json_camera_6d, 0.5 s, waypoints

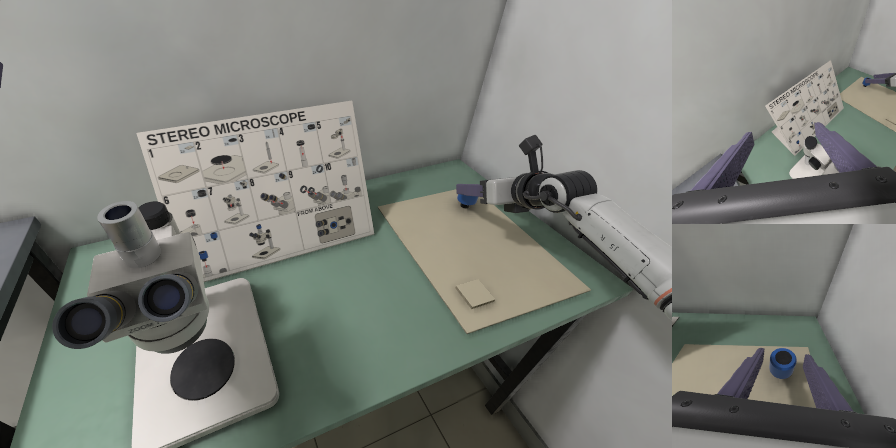R 337 -88 778, -15 -14 98, 98 -11 13, 66. L -345 -135 274, 19 0 98, 97 16 -19, 103. Base. Camera 1244, 0 -75 -66
{"right": {"position": [0.337, -0.088, 0.778], "rotation": [-0.094, -0.984, -0.151, 0.984, -0.114, 0.133], "gripper": 0.066}, "left": {"position": [-0.345, -0.135, 0.274], "rotation": [0.160, -0.986, -0.035, 0.968, 0.164, -0.190], "gripper": 0.103}, "base": [0.000, 0.000, 0.000]}

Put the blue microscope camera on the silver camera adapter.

{"right": {"position": [0.334, -0.077, 0.809], "rotation": [-0.094, -0.984, -0.153, 0.985, -0.114, 0.131], "gripper": 0.066}, "left": {"position": [-0.345, -0.134, 0.273], "rotation": [0.166, -0.985, -0.036, 0.966, 0.170, -0.196], "gripper": 0.103}, "base": [0.000, 0.000, 0.000]}
